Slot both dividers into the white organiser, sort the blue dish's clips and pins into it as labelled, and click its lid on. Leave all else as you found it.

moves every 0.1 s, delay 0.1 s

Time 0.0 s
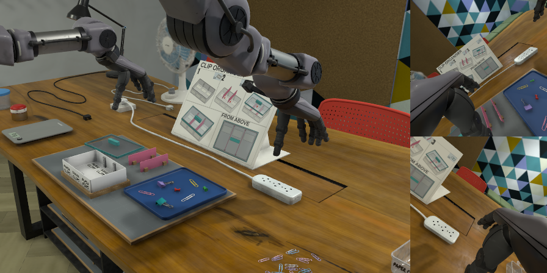C522 R555604486501600499575500566096t515488623i526605624m505606625r484606622l460602603e504521402 L453592534500600500425500434096t515512623i526395624m505394625r484394622l460398603e383536457

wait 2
Lr501511501l500502501
Lr504542494l505524507
Lr505563467l511553495
Lr504551447l512561467
Lr501523457l507539453
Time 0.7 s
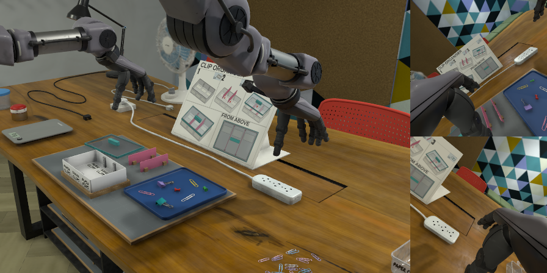C522 R555604486501600499575500566096t515488623i526605624m505606625r484606622l460602603e504521402 L453592534500600500425500434096t515512623i526395624m505394625r486422620l463412609e383536457

Lr500504479l502511465
Lr500501493l499498485
Lr500500495l500499494
R505495500500501499500 Lt500497501i500503501m500504500
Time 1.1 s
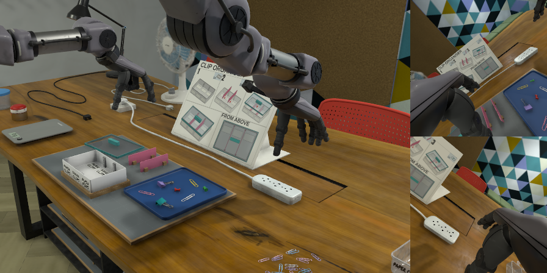C522 R555604486501600499575500566096t515488623i526605624m505606625r484606622l460602603e504521402 L453592534500600500425500434096t515512623i526395624m505394625r489461570l473462563e383536457

R513488499501502497500 Lt500493501i499507501m500507500r500499498
R521482498502502495500 Lt500490501i499510501m500510500
R525478497502503494500 Lt500489501i499510500m500511500
R527474496502504493500 Lt500490500i499510500m500511500
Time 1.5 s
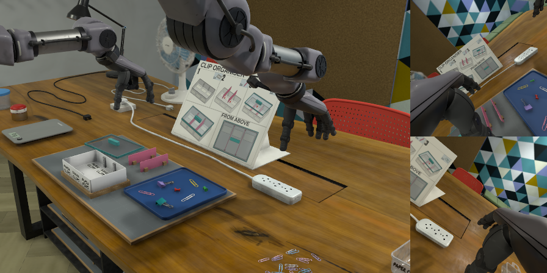C522 R561599485505600501577496564096t515488623i526605624m505606625r484606622l460602603e504522401 L453592534500600500425500434089t515505624i525402626m505401625r489460566l473463560e383536457

R527471495502504492500 Lt500489500i499510500m500511500
R528468493502504492500 Lt500489500i499511500m500511500
R529464492502505491500 Lt500489500i499510500m500511500
R529462491502505491500 Lt500489500i499510500m500511500
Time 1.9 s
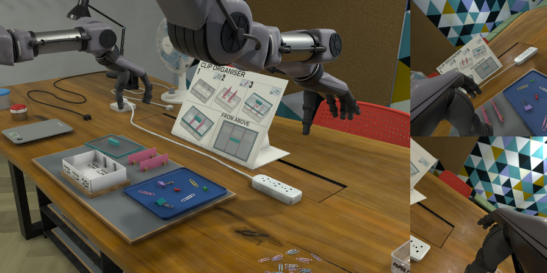C522 R573586483516599504579485559096t515488623i526605624m505606625r484606622l460602603e505524398 L453592534500600500425500434063t515492625i524415626m505415625r489460566l473463560e382536457

R527460489503505491500 Lt500490500i499510500m500511500
R525459487503506491500 Lt500491500i499511500m500511500
R523458486503506490500 Lt500490500i499506500
R521456485503506490500 Lt500491500i499506500m500505500
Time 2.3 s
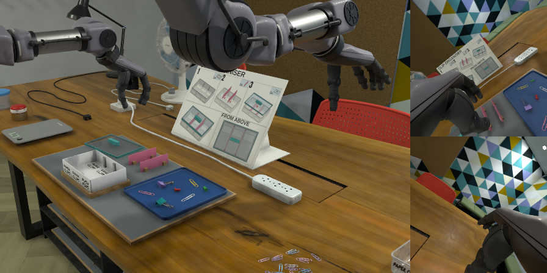C522 R586568478530595506581472551096t515488623i526605624m505606625r484606622l460602603e505525394 L453592534500600500425500434037t515480625i523428626m505428625r489460566l473463560e382536457

R519457484503506491500 Lt500496500i500505500m500504500
R516459484503506491500 Lt500500499i500502500m500501500
R513460484503506492500 Lt500495499i500504499m500504499r500500499l500500499
R510462484503505493500 Lt500498500i500501500m500501500r500501500l500500499
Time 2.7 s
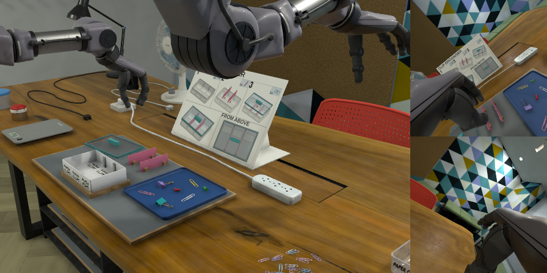C522 R595549471544590507580458542096t515488623i526605624m505606625r484606622l460602603e506527391 L453592534500600500425500434024t515473625i522434626m505434625r489460566l473463560e382536457

R508466485503504493500 Lr500501500l500499500
R506471486502504494500 Li500499500l500500501
R504475488502504495500
R503482492501503496500 Lr500499500
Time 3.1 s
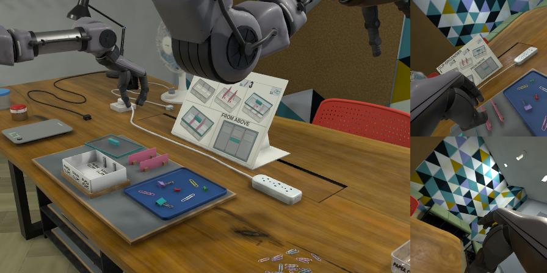C522 R599533465553584508578448535096t515488623i526605624m505606625r484606622l460602603e506528388 L453592534500600500425500434021t515471624i522435626m505435625r489461566l473462559e382536457

hold
R500499500
hold
hold
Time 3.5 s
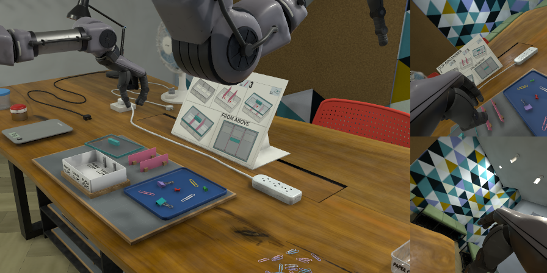C522 R600529463556582507577445532096t515488623i526605624m505606625r484606622l460602603e506528387 L453592534500600500425500434021t515471625i522435625m505435625r489460566l473463560e383536457

R500502500 L500502500
R500507500e500507499 L500506500e500506500
R500513500e501514499 L500512500e500514500
R500519500e501520499 L500519500e500519500
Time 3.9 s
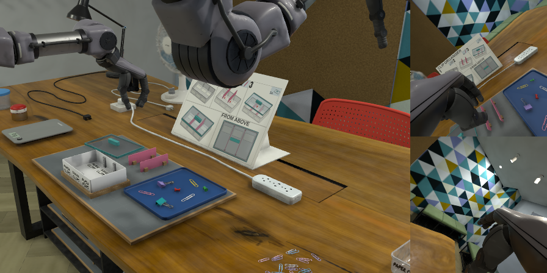C522 R600531463556583507577445532096t515488623i526605624m505606625r484606622l460602603e506529387 L453594534500600500425500434021t515471625i522435625m505435625r489460566l473463560e383537457

R500522500e500521499 L500523500e501521500
R500526500e499522498 L500526500e501521499
R500524500e499522499 L500524500e501521499
R500521500e500521499 L500521500e500521500
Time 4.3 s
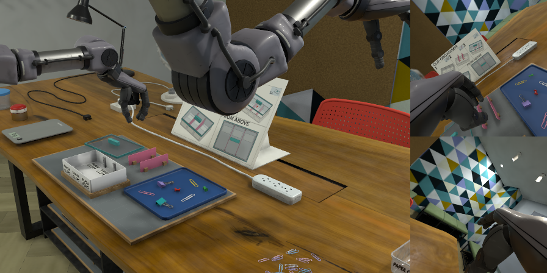C522 R600542462556583507577445532096t515488623i526605624m505606625r484606622l460602603e506538387 L453604534500600500425500434021t515471625i522435625m505435625r489460566l473463560e383546457

R500519500e500520500 L500519500e500520500
R500520500e500520499 L500520500e500520500
R500521500e500521499 L500521500e500520500
R500520500e500521500 L500520500e500520500
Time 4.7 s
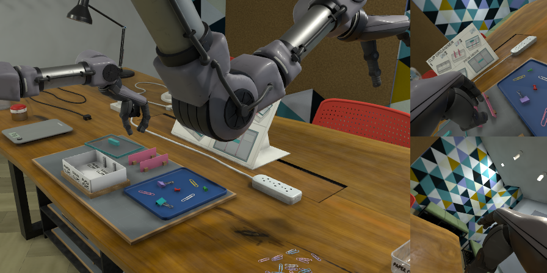C522 R600550462556582507577445532096t515488623i526605624m505606625r484606622l460602603e506547387 L453613534500600500425500434021t515471625i522435625m505435625r489460566l473463560e383555457

R500519500e500520500 L500519500e500520500
R500520500e500521500 L500521500e500520500
R500520500e500520500 L500521500e500520500
R500520500e500520500 L500520500e500520500
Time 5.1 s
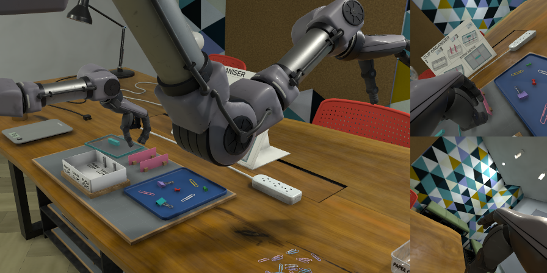C522 R600559462556582507577445532096t515488623i526605624m505606625r484606622l460602603e506556387 L453622534500600500425500434021t515471625i522435625m505435625r489460566l473463560e383564457

R500519500e500520500 L500518500e499520500
R500518500e501521500 L500518500e499521500
R500514500e502520501 L500514500e498520501
R500508500e501512500 L500508500e498512501
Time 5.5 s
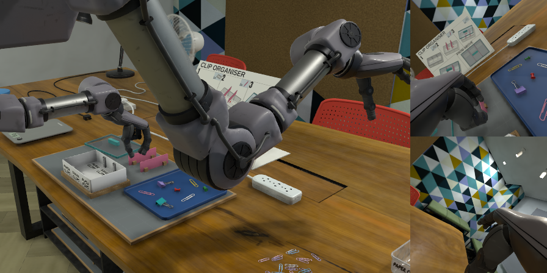C522 R600568462556583507577445532096t515488623i526605624m505606625r484606622l460602603e506565387 L453630534500600500425500434021t515471625i522435625m505435625r489460566l473463560e383573457

hold
hold
R500501500
hold
hold
